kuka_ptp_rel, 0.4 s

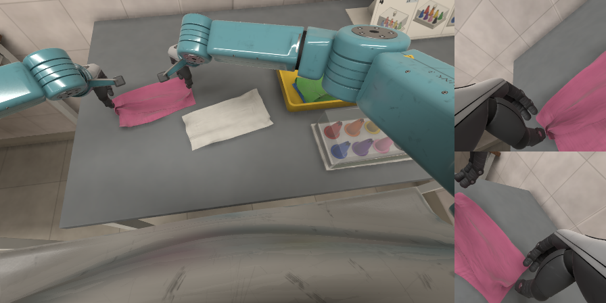R joints 74 6 -87 70 40 -59 54, 573 43 63, 0 0 -100, 94 35 0, 25, tips 15 26 124, 21 66 125, 4 67 126. L joints 72 49 -89 104 33 -69 82, 537 252 64, 0 1 -100, -97 -25 -1, 25, tips 15 -27 124, 22 -66 125, 4 -67 125. Torso joints 334. Base. Head -9 66. Camera 118 -9 547, 40 -6 -91, -15 -99 0

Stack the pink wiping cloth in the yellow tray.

R: PTP_REL {A1 0.01, A2 -0.75, A3 0.11, A4 -1.61, A5 0.33, A6 0.59, A7 -0.74}
R: GRIP(30.9)
R: SET_thumb({thumb_x -0.1, thumb_y -2.8, thumb_z -0.1})
R: SET_index({index_x 0.0, index_y 3.8, index_z -0.1})
R: SET_middle({middle_x 0.1, middle_y 3.2, middle_z 0.1})
L: PTP_REL {A1 -0.01, A2 -0.05, A3 0.12, A4 -0.62, A5 0.26, A6 0.60, A7 -0.32}
L: GRIP(31.5)
L: SET_thumb({thumb_x -0.2, thumb_y 2.9, thumb_z -0.1})
L: SET_index({index_x 0.4, index_y -3.2, index_z -0.4})
L: SET_middle({middle_x 0.6, middle_y -2.4, middle_z 0.0})
